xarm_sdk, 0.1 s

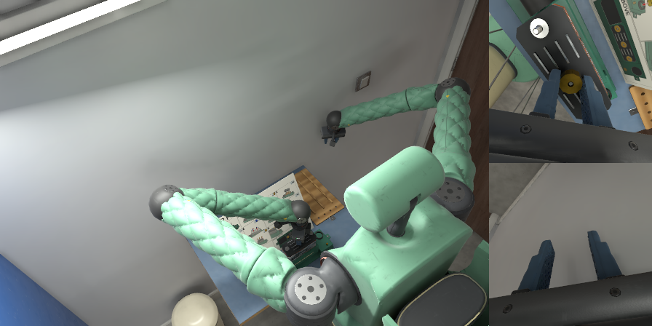R 807 -482 123, 24 -14 -96, 50 86 0, 41. L 443 -6 152, -1 -1 -100, 73 -68 0, 25. Base. Camera -205 496 1636, 58 -28 -76, -53 -84 -10
right.set_servo_cartesian([806.7, -482.2, 122.9, 179.9, 15.9, 149.8])
right.set_gripper_position(319)
left.set_servo_cartesian([442.6, -5.5, 152.2, 180.0, 0.6, 47.3])
left.set_gripper_position(190)
base.move(0.0, 0.0, 0.0)

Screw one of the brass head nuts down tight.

right.set_servo_cartesian([806.8, -482.3, 122.8, 179.9, 15.9, 149.8])
left.set_servo_cartesian([443.1, -3.8, 152.3, 179.8, 0.2, 19.8])
left.set_gripper_position(0)
base.move(0.0, 0.1, 0.0)
